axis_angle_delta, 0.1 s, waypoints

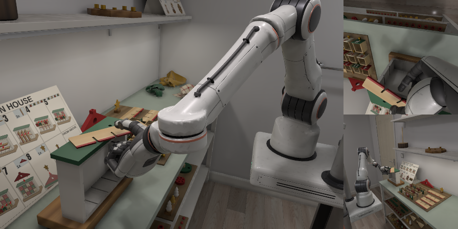R 549 381 1091, 86 -51 0, 0 0 -100, 23, tips 21 36 176, 22 98 178, 9 62 105, -14 57 94, -30 56 84. Base. Camera 232 948 1427, 27 -88 -38, -94 -32 7

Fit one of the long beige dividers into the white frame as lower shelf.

position: 0.2 0.0 -0.1; rotation: -0.30 -0.20 0.94 0.9; gripper: 2.3; thumb: 0.0 0.1 0.0; index: 0.0 -0.1 0.0; middle: 0.0 0.0 0.0; ring: 0.0 0.0 -0.1; little: 0.0 0.0 0.0
base: 0.0 0.0 0.0
